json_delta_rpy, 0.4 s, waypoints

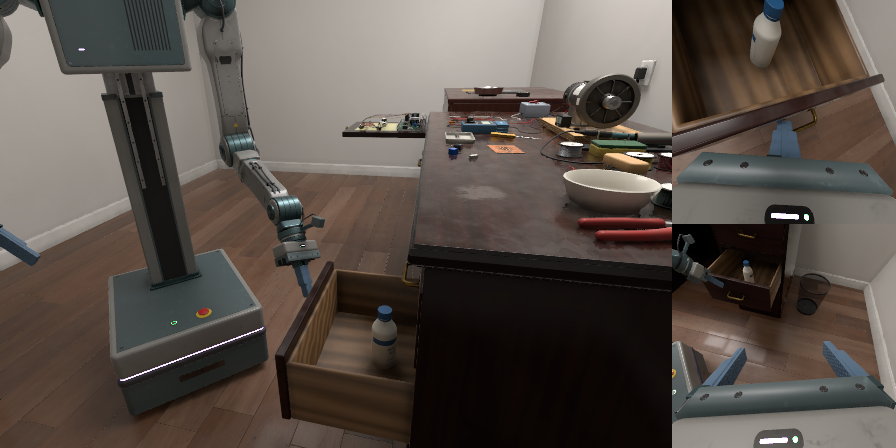R 585 -259 716, 46 61 -65, 86 -48 16, 110. L 570 240 489, 62 -5 -78, 31 -90 31, 0. Camera 1233 -63 975, -79 46 -40, 51 86 -2

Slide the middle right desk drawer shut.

{"right": {"position": {"x": 0.3, "y": 0.0, "z": -0.1}, "rotation": {"roll": -0.1, "pitch": 0.0, "yaw": 0.0}}, "left": {"position": {"x": 70.8, "y": 69.4, "z": 0.6}, "rotation": {"roll": 3.9, "pitch": -3.2, "yaw": 6.0}}}
